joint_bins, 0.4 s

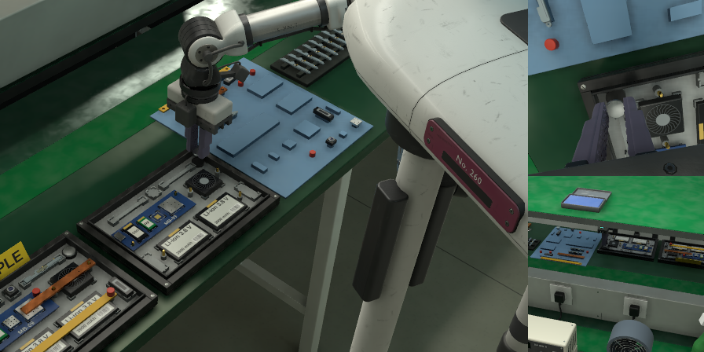R joints 34 96 -100 115 -89 79 -34, 653 174 47, 1 0 -100, -91 -42 -1, 18. Torso joints 580. Base. Camera -419 656 1040, 64 -38 -67, -44 -89 7

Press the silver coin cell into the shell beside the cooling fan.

127 124 122 127 122 124 128 0 128 128 128 128
